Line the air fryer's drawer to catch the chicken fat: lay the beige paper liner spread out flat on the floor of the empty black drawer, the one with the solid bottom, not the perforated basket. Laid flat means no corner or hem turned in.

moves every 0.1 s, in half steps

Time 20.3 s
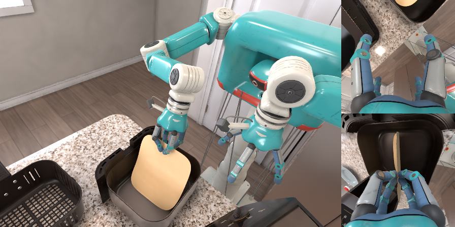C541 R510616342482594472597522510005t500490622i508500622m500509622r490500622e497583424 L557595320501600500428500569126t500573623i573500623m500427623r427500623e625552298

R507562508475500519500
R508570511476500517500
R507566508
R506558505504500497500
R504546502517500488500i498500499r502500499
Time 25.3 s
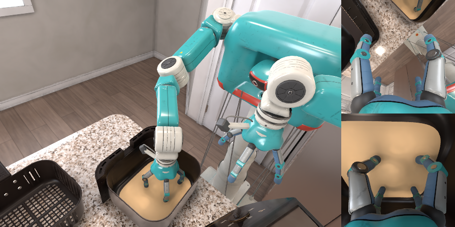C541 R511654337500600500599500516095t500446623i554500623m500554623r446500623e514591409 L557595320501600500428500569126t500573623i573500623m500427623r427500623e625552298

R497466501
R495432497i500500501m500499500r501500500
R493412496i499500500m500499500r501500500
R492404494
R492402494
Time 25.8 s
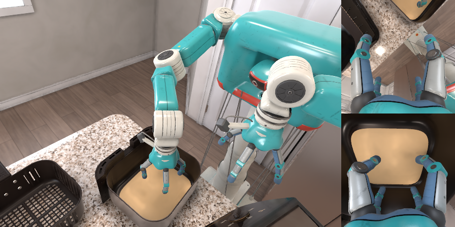C541 R509640336500600500599500516095t500446623i554500623m500554623r446500623e510583409 L557595320501600500428500569126t500573623i573500623m500427623r427500623e625552298

R488404497
R486408502
R473414514
R462422524
R460440527
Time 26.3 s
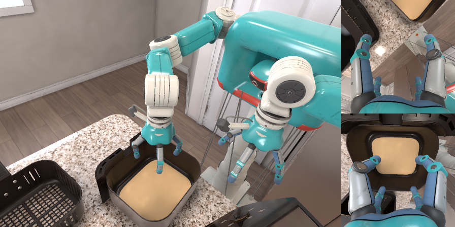C541 R503614338500600500599500516095t500446623i553500623m500554623r446500623e506571410 L557595320501600500428500569126t500573623i573500623m500427623r427500623e625552298

R465460525
R480478517
hold
hold
hold
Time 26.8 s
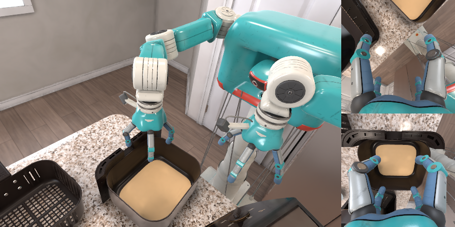C541 R498609341500600500599500516095t500446623i553500623m500554623r446500623e503569413 L557595320501600500428500569126t500573623i573500623m500427623r427500623e625552298

hold
hold
hold
hold
hold
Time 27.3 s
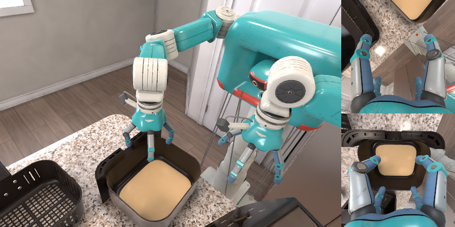C541 R498609341500600500599500516095t500446623i553500623m500554623r446500623e503569413 L557595320501600500428500569126t500573623i573500623m500427623r427500623e625552298

done
